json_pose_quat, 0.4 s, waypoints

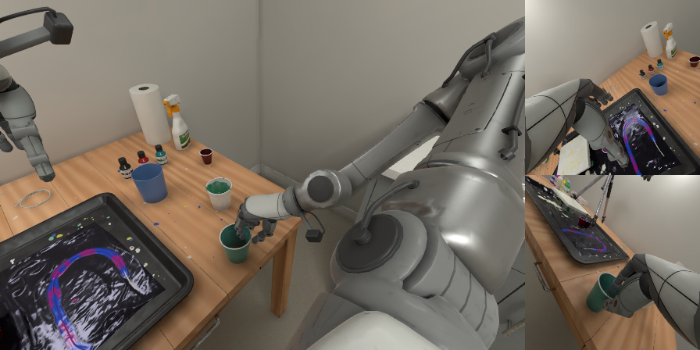R 378 -328 84, 23 13 -97, 84 48 26, 6, tips 16 35 134, 17 66 136, 7 47 80, -11 44 71. L 556 -81 373, 0 0 -100, -100 0 0, 104, tips 9 10 133, 25 -112 135, 6 -113 135, -11 -113 131. Camera 111 -68 573, 51 -59 -62, -76 -65 0
{"right": {"position": [0.378, -0.328, 0.084], "rotation": [0.067, 0.498, 0.857, 0.112], "gripper": 0.006, "thumb": [0.016, 0.035, 0.134], "index": [0.017, 0.066, 0.136], "middle": [0.007, 0.047, 0.080], "ring": [-0.011, 0.044, 0.071]}, "left": {"position": [0.556, -0.081, 0.373], "rotation": [0.000, 0.707, -0.708, -0.002], "gripper": 0.104, "thumb": [0.009, 0.010, 0.133], "index": [0.025, -0.112, 0.135], "middle": [0.006, -0.113, 0.135], "ring": [-0.011, -0.113, 0.131]}}

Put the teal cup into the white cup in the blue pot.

{"right": {"position": [0.377, -0.328, 0.080], "rotation": [0.068, 0.498, 0.857, 0.112], "gripper": 0.000, "thumb": [0.017, 0.041, 0.134], "index": [0.018, 0.056, 0.136]}, "left": {"position": [0.556, -0.080, 0.373], "rotation": [0.001, 0.707, -0.708, -0.001]}}
